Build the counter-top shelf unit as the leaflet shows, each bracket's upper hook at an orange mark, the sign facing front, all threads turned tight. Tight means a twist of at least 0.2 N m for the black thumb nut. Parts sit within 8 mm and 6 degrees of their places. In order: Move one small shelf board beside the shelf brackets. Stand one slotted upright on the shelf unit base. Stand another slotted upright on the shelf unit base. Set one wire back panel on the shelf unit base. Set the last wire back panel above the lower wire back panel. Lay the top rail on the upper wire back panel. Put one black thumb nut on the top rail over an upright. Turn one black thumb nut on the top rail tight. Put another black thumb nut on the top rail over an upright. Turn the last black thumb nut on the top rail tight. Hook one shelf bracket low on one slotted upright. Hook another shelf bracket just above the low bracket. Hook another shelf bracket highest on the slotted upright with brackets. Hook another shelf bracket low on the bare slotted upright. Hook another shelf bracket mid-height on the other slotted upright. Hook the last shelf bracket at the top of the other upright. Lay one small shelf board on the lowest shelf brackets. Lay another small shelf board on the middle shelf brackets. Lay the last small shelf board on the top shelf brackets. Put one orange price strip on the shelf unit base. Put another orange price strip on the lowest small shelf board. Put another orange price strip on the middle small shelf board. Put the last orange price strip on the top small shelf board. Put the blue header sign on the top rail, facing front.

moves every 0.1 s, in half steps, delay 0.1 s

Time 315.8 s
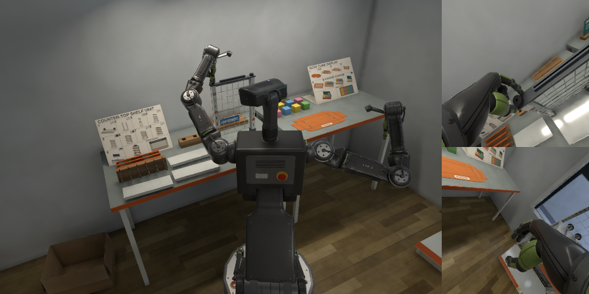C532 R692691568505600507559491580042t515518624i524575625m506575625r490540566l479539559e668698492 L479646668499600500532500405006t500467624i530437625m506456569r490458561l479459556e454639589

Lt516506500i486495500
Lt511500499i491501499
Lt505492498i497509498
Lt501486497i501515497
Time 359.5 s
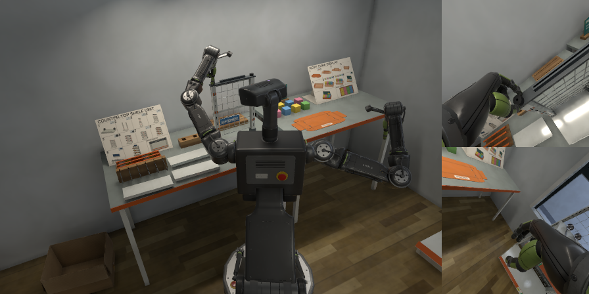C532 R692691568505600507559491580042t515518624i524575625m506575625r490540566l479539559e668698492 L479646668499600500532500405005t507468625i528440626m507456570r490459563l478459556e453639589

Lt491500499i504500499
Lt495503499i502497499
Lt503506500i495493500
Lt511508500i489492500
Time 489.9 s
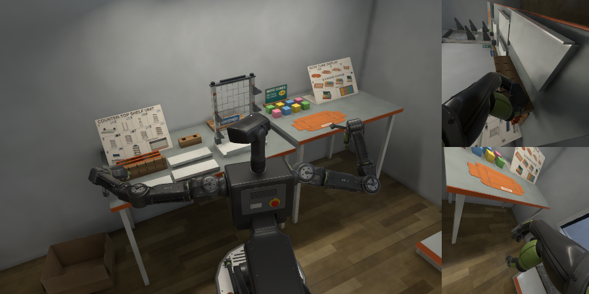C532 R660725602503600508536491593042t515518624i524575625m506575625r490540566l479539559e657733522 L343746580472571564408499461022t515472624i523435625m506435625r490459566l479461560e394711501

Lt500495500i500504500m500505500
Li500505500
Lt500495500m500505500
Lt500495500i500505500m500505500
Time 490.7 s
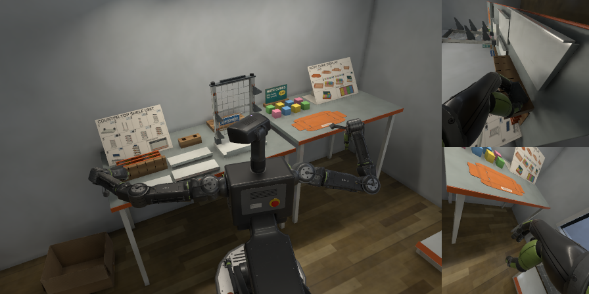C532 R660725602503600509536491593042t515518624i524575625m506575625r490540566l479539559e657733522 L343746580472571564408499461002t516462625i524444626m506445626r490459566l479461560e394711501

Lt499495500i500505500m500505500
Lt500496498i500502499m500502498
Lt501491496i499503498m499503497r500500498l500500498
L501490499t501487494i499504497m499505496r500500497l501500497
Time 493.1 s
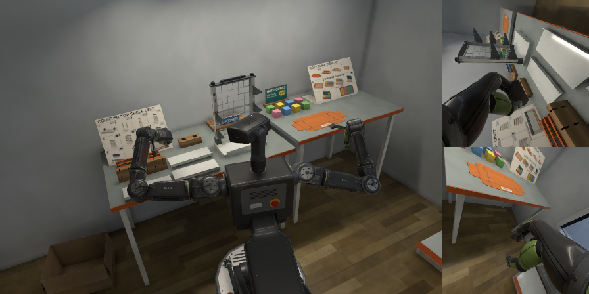C532 R660726602503600508536491593042t515518624i524575625m506575625r490540566l479539559e657733522 L413705608475575562408502461000t515460624i524446625m506446625r490458556l478459551e394702508

L582450551
L584454553
L584454553500500497500
L584452553e528442561
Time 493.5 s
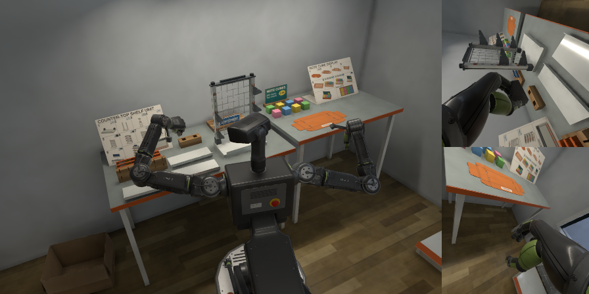C532 R660726602503600508536491593042t515518624i524575625m506575625r490540566l479539559e657733522 L434694620477576561408503461000t515460624i524446625m506446625r490458556l478459551e397690521

L582452551500502497500e536438560
L582452551e543440562
L582454551499500499500e548444562
L582452551499500499500e555446563
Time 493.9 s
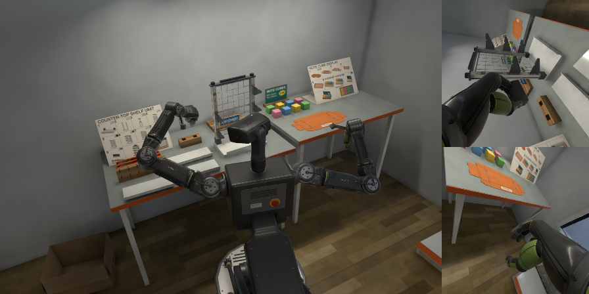C532 R660726602503600508536491593042t515518624i524575625m506575625r490540566l479539559e657733522 L452684631478577560408504461000t515460624i524446625m506446625r490458556l478459551e406677535

L582450551500500497500e560450562
L582452551500500497500e565456559
L582454551500500497500e572458558
L580454551500500497500e575464555
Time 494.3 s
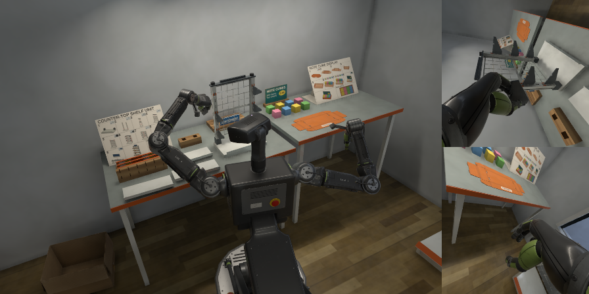C532 R660726602503600508536491593042t515518624i524575625m506575625r490540566l479539559e657733522 L471674642479578559408505461000t515460624i524446625m506446625r490458556l478459551e421667548

L575456547500500497500e580468551
L561464538
L543474528
L522484515
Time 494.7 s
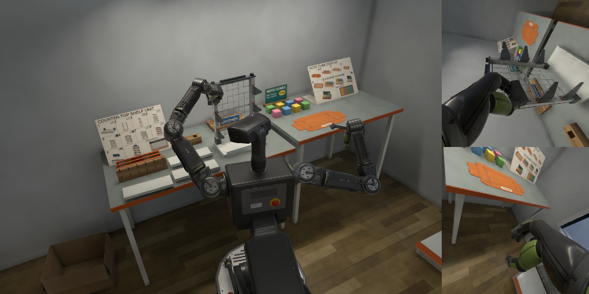C532 R660726602503600508536491593042t515518624i524575625m506575625r490540566l479539559e657733522 L485666651480579559408506461000t515460624i524446625m506446625r490458556l478459551e436662558

hold
hold
hold
hold
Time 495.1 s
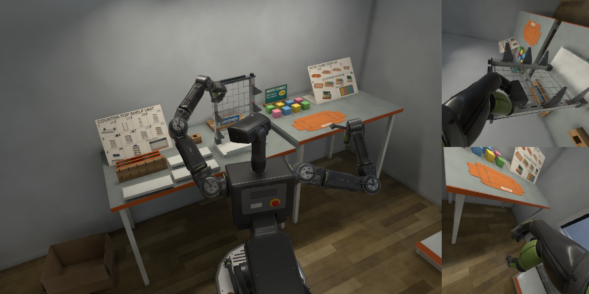C532 R660726602503600508536491593042t515518624i524575625m506575625r490540566l479539559e657733522 L486666652480578559408506461000t515460624i524446625m506446625r490458556l478459551e437661558

hold
hold
L496498499
L494498497
hold
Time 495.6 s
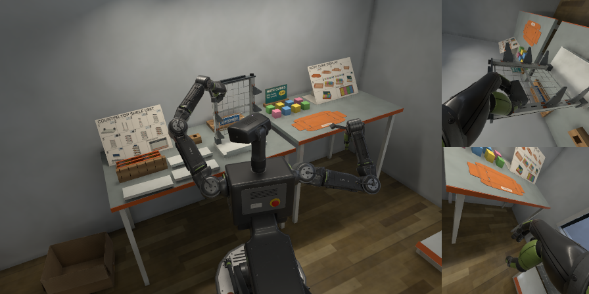C532 R660726602503600508536491593042t515518624i524575625m506575625r490540566l479539559e657733522 L485666651480578559408506461000t515460624i524446625m506446625r490458556l478459551e437661558

hold
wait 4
L497502503494504503500
L497506508490506507500
L497508514491506508500
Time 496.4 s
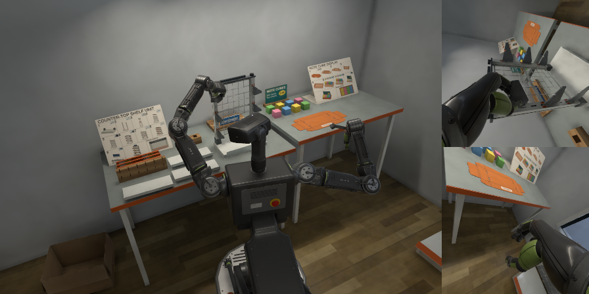C532 R660726602503600508536491593042t515518624i524575625m506575625r490540566l479539559e657733522 L485666652480580557407503463000t515460624i524446625m506446625r490458556l478459551e439662560

L494506514494506506500
L494502508
hold
hold
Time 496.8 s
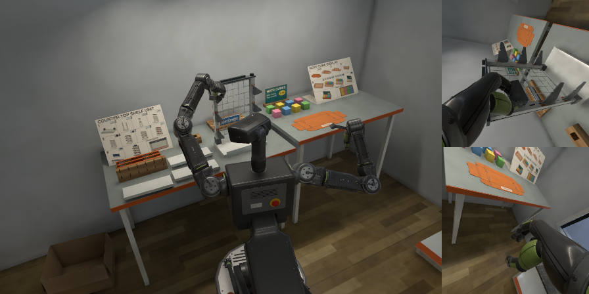C532 R660726602503600508536491593042t515518624i524575625m506575625r490540566l479539559e657733522 L485667654479581555406499465000t515460624i524446625m506446625r490458556l478459551e442662563

hold
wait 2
L497498500499500501500
L497498503
L499498504
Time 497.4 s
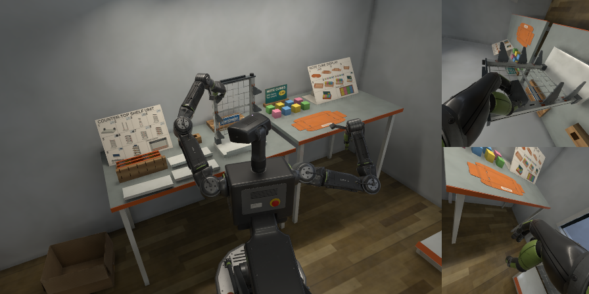C532 R660726602503600508536491593042t515518624i524575625m506575625r490540566l479539559e657733522 L485667654479581555406498465000t515460624i524446625m506446625r490458556l478459551e443662563

L497498506
L499498504m500505498r500499500l500499500
L501500501
hold
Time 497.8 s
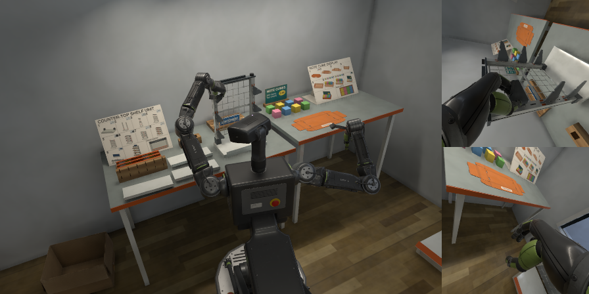C532 R660726602503600508536491593042t515518624i524575625m506575625r490540566l479539559e657733522 L485667655479581554406498465000t515460624i524446625m506446625r490458556l478458551e444662564

L497498500
L493498498
L490498496
hold
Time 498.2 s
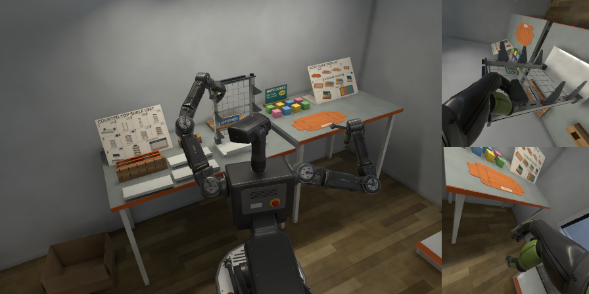C532 R660726602503600508536491593042t515518624i524575625m506575625r490540566l479539559e657733522 L484667655478581554406498465000t515460624i524446625m506446625r490457556l478458551e444662563

L494496500499500499500
L500498503
L503498503
L501498501497500500500
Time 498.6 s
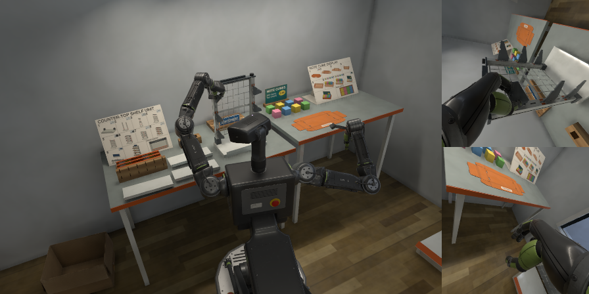C532 R660726602503600508536491593042t515518624i524575625m506575625r490540566l479539559e657733522 L484667656479582554406499466000t515460624i524446625m506446625r490457556l478458551e445663564

hold
L497500500503500500500
L497502500507500502500
L496502499508500503500
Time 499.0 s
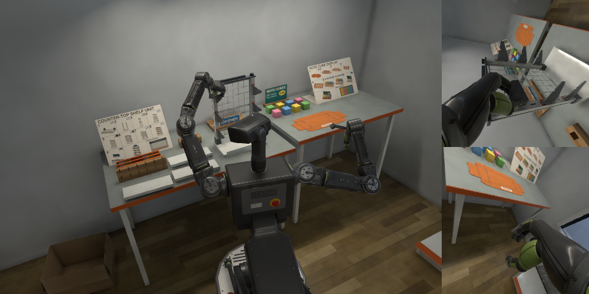C532 R660726602503600508536491593042t515518624i524575625m506575625r490540566l479539559e657733522 L484667656479581554406499466000t515460624i524446625m506446625r490457556l478458551e444663564

L497502500507500504500
L500500500506500503500
L499500501
L494500500503500500500
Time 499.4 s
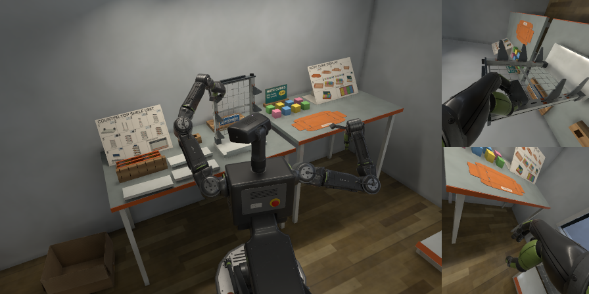C532 R660726602503600508536491593042t515518624i524575625m506575625r490540566l479539559e657733522 L484668656477578558406498465000t515460624i524446625m506446625r490457556l478458551e442663563

L493500498
L496500499503500500500
L500502500504500501500
hold
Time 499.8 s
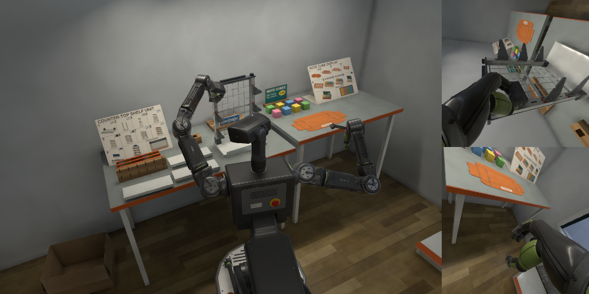C532 R660726602503600508536491593042t515518624i524575625m506575625r490540566l479539559e657733522 L484668656476576560406498465000t515460624i524446625m506446625r490457556l478458551e440663562

hold
hold
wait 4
L499500501
L497502503
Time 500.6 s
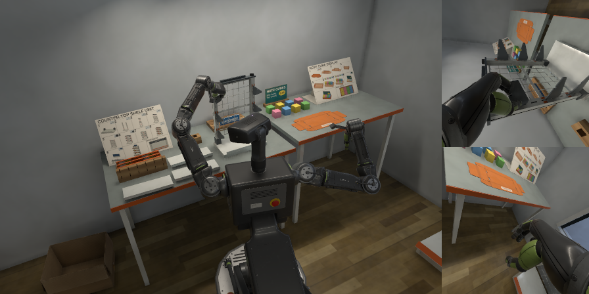C532 R660726602503600508536491593042t515518624i524575625m506575625r490540566l479539559e657733522 L484669657476576560406498465000t515460624i524446625m506446625r490457556l478458551e440663562

L497500506e503498497
L496498507e506496497
L496498507
L494500508
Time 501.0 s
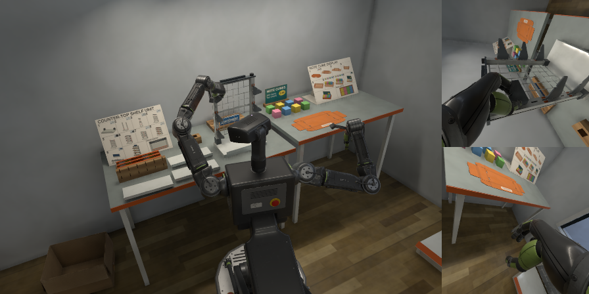C532 R660726602503600508536491593042t515518624i524575625m506575625r490540566l479539559e657733522 L483669658476576560406498465000t516460624i524446625m506446625r490457556l478458551e441663563

L494500508
L494500506503500500500
hold
L496502501
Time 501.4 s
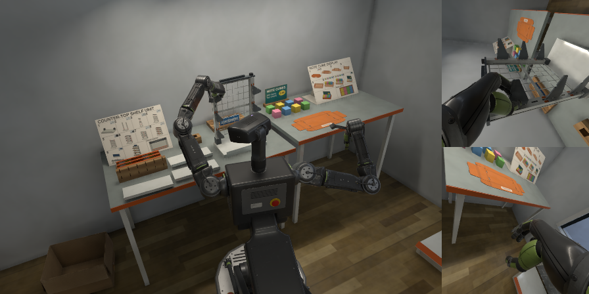C532 R660726602503600508536491593042t515518624i524575625m506575625r490540566l479539559e657733522 L483669659476575561406498465000t516460624i524446625m506447625r490457556l478458551e441663563

L497506500501500501500
L499508499503500503500
L500508497504498501500
L500508494507498502500
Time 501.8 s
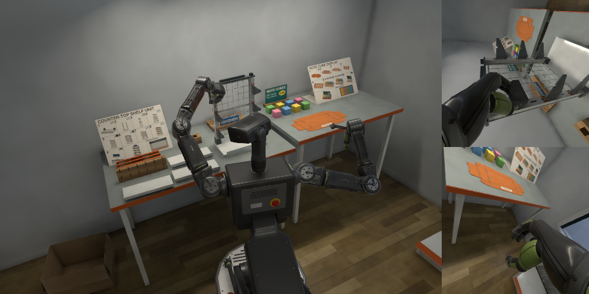C532 R660726602503600508536491593042t515518624i524575625m506575625r490540566l479539559e657733522 L483670659475574563406498465000t516460624i524446625m506447625r490457556l478458551e439664562

L500506494
L500504494
L500502497
hold
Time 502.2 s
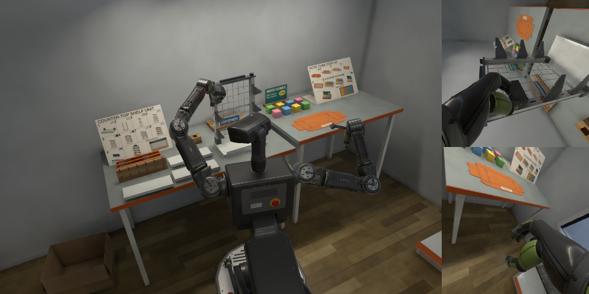C532 R660726602503600508536491593042t515518624i524575625m506575625r490540566l479539559e657733522 L484671658474572564407498464000t515460624i524446625m506446625r490457556l478458551e437664561

L497500500501500501500
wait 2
Lm500504498
Lt501495498i499503499m500502499
Lt500501500i500499500m500499500
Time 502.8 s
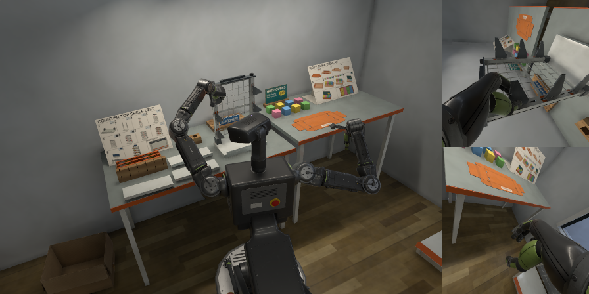C532 R660726602503600508536491593042t515518624i524575625m506575625r490540566l479539559e657733522 L483671658474571565407498464000t515460624i523446625m507446625r490457556l478458551e437663561

Lt500502500i500497500m500498500
Lt500504500i500495500m500496500
Lt500511500i501489500m500489500r500501502l500501502
L499500499i500491500r500501504l500501503
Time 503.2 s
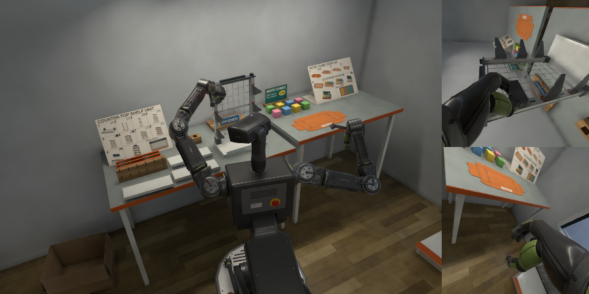C532 R660726602503600508536491593042t515518624i524575625m506575625r490540566l479539559e657733522 L483671658474571565407498464014t515467624i524438625m507439625r490458557l478458552e437664561

Lt500507500i500494500r500503505l501502505
Lr500501506l500501503
Lr500500504l501502504
Lr500500504
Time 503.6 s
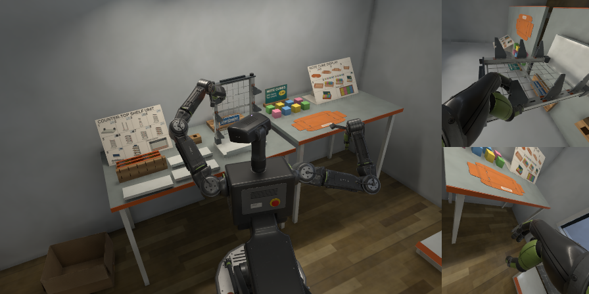C532 R660726602503600508536491593042t515518624i524575625m506575625r490540566l479539559e657733522 L483672658474571565407498464022t515472624i524435625m507434625r490460563l478460556e437664561

L502490493r500500502l501501503
L506478480r500500502
L510468471
L509464469r500500501l500500501
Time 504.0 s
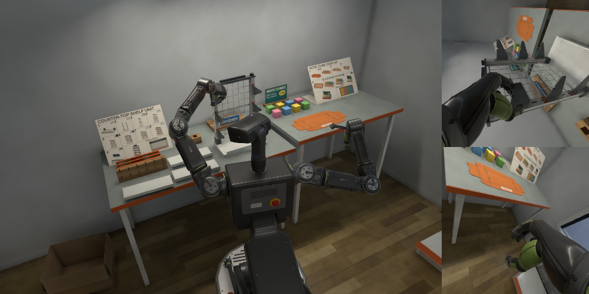C532 R660726602503600508536491593042t515518624i524575625m506575625r490540566l479539559e657733522 L485667654474571565407498464022t515472624i524435625m507434625r490459566l479461559e437662559

L512458466
L516448459499500499500e515470478
L515446458
L511452465
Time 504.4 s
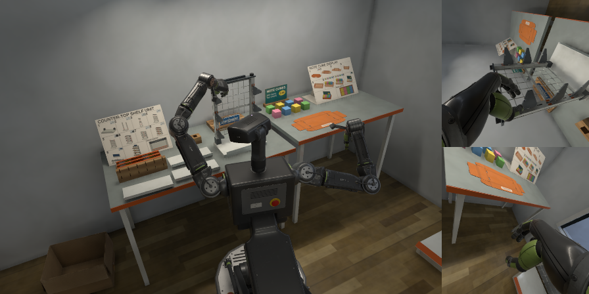C532 R660726602503600508536491593042t515518624i524575625m506575625r490540566l479539559e657733522 L488657646474572565407498464022t515472624i524435625m507434625r490460566l478461560e439656555

L505472479
L502488493
hold
hold
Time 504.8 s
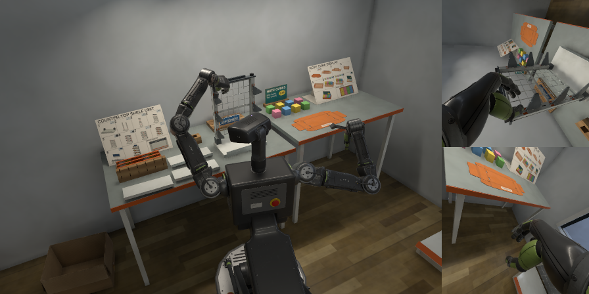C532 R660726602503600508536491593042t515518624i524575625m506575625r490540566l479539559e657733522 L489654644474572564407498464022t515472624i524435625m507434625r490460566l478461560e441655554

L497500500
hold
B499499501
B495493506
B488482516
B480470527
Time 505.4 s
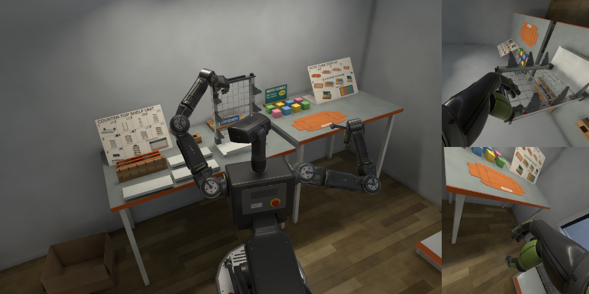C532 R661725604504600508534491594042t515518624i524575625m506575625r490540566l479539559e661733523 L489654642473572564407498462022t515472624i524435625m507434625r490460566l478461560e443655550

B473461535
B468454540
B466450544
B467450544
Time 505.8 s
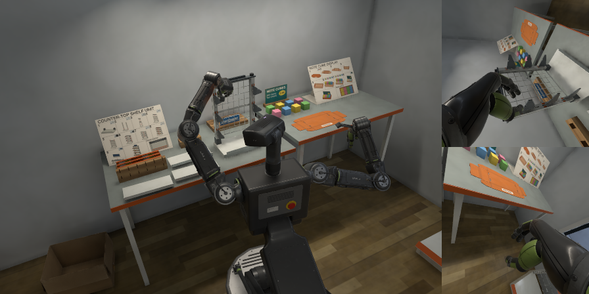C532 R671726608502600509522491597042t515518624i524575625m506575625r490540566l479539559e679733529 L496654626465572560412498452022t515472624i524435625m507434625r490460566l478461560e460655530

B470453541
B474460536
B479469528
B486480518
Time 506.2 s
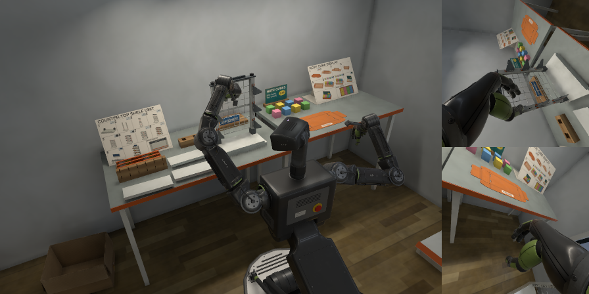C532 R679726615501600509512491599042t515518624i524575625m506575625r490540566l479539559e695733537 L503653613458572556418498442022t515472624i524435625m507434625r490460566l478461560e477655514

hold
hold
hold
hold
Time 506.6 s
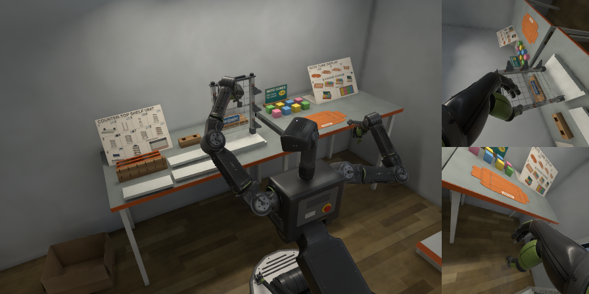C532 R678725616501600509510491599042t515518624i524575625m506575625r490540566l479539559e697733538 L502654612458572555419498441022t515472624i524435625m507434625r490460566l478461560e479655513

hold
hold
hold
hold
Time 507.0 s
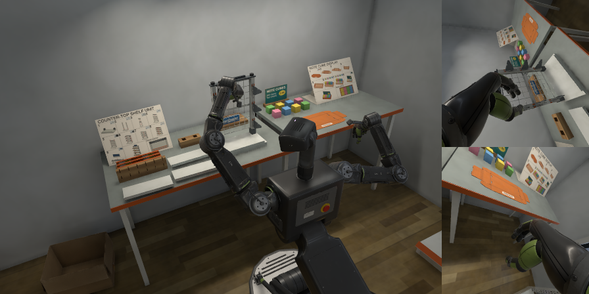C532 R679726616501600509511491599042t515518624i524575625m506575625r490540566l479539559e697733538 L504654612458572556419498441022t515472624i524435625m507434625r490460566l478461560e479655513

L497500499
Lt499504501i500494502m500498501r500500501
Lt499516502i500482503m499488502r500502512l501501504
Lt500530501i499468501m499478503r499492537l501500525
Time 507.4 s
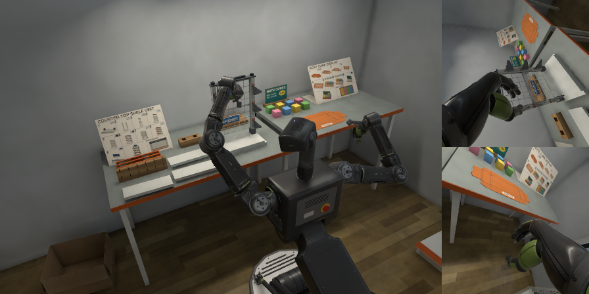C532 R679726616501600509510491599042t515518624i524575625m506575625r490540566l479539559e697733538 L503654612458572555419498441026t515474625i524431626m507433626r490460567l479461560e479655513

Lt500535498i497468498m498466500r497461554l497477546
Lt501526497i497477496m498474499r498435542l491443541
Lt500514497m498481497r499448521l492436518
Lr500472501l496460499
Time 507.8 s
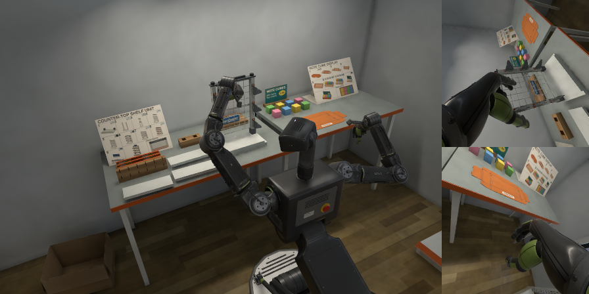C532 R679726616501600509510491599042t515518624i524575625m506575625r490540566l479539559e697733538 L504654612458572555419498441096t515509624i521397625m505400627r488414624l474426610e479655513

Lr500487498l500483493
L495502498t500495501i500508501m500505499r500500498l501508503
L479512491500496496500t500489501i500516501m500511500r500509499l501511505
L460526481502490492500t500486501m500512500r500510499l501524505
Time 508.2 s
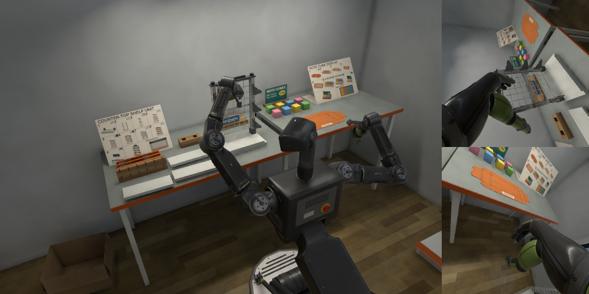C532 R679726616501600509510491599042t515518624i524575625m506575625r490540566l479539559e697733538 L503654612458572555419498441096t515509624i521399625m504397625r488399622l472403606e478655512

L439542472504486486500t500487500i500512500m500512500r500511500
L428554465505484484500t500488500i500512500m500512500r500512500l500511500e436530442
L421558461505482484500t500488500i500512500m500512500r500512500l500508499
R500498500 L421558461505480484500t500488500i500512500m500512500r500512500l500503500
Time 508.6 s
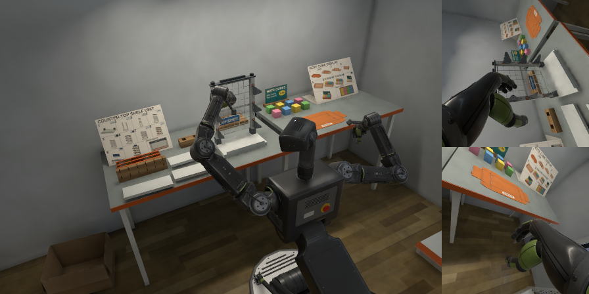C532 R679726616501600509510491599042t515518624i524575625m506575625r490540566l479539559e697733538 L488666604459575553428509431059t515491624i521419625m504415625r488416622l473425609e464662500

L422558463504480482500t500489500i500512500m500512500r500512500l500504500
L420560462504480482500t500490500i500512500m500512500r500512500l500504500e453544439
L420560462504480482500t500490500i500505500m500512500r500510500e459546438
L421558461505480481500t500492500i500504500m500505500r500505500l500502500e464550440
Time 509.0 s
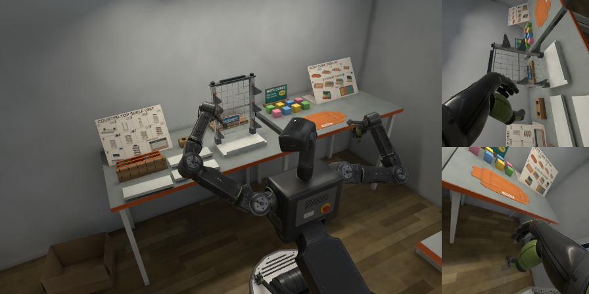C532 R679726616501600509510491599042t515518624i524575625m506575625r490540566l479539559e697733538 L471678596461578549441521422032t515478624i521432625m504429625r488430622l473431609e454672487

L420560462504482482500t500496500m500504500r500503500e468554442
L420558462505482484500t500500499m500501500e472554445
L420560462504480482500t500495498i500504499m500503499e477554446
L420560462504480482500t500500499i501500500m500501500
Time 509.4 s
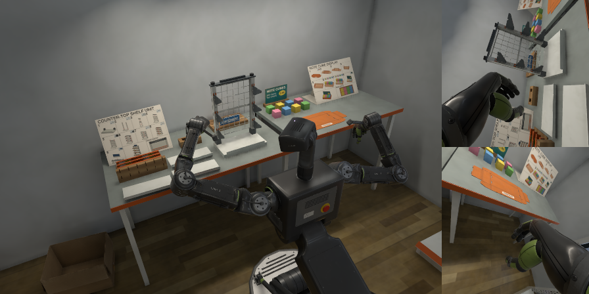C532 R679726616501600509510491599042t515518624i524575625m506575625r490540566l479539559e697733538 L456690589465580548454530416026t515475624i521434625m504433625r488433622l473431609e447684474

L420558462505480484500t500495499i500503499
L420558462505480484500t501490499i500505499m500502500
L421560461504480482500t501485497i500508498m500504499
L420560462504480482500i500505498
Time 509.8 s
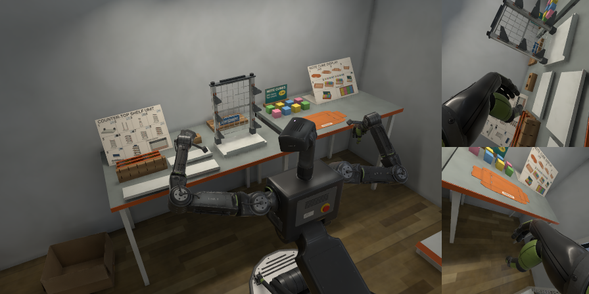C532 R679726616501600509510491599042t515518624i524575625m506575625r490540566l479539559e697733538 L439703580468583545472537412015t516467623i521438624m504435625r488433622l473431609e445696464

L420560462505480484500t499508502i500494501m500498500
L420558462505480484500i500492502
L420558462505480484500m500497501
L421560461505480484500t500505501
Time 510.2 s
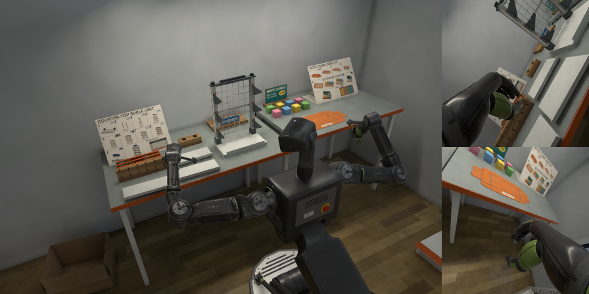C532 R679726616501600509510491599042t515518624i524575625m506575625r490540566l479539559e697733538 L420717570473586544493544410021t515471624i521434625m504434625r488433622l473431609e446705456

L421560461505480484500
L421560464505480484500
L419560465504480482500
L420560467504480482500
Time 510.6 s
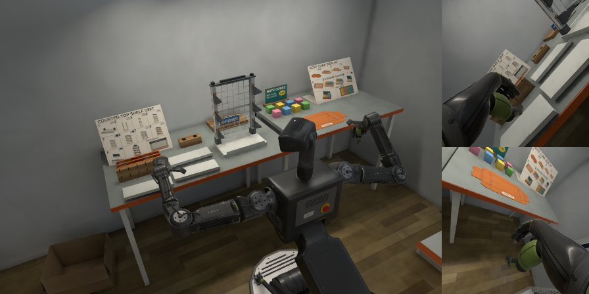C532 R679726616501600509510491599042t515518624i524575625m506575625r490540566l479539559e697733538 L403731562478587543512546412023t515472624i521434625m504434625r488433622l473431609e446709452

L423558467505482484500
L426554470506482485500
L439544477505484488500
L456532483502490492500
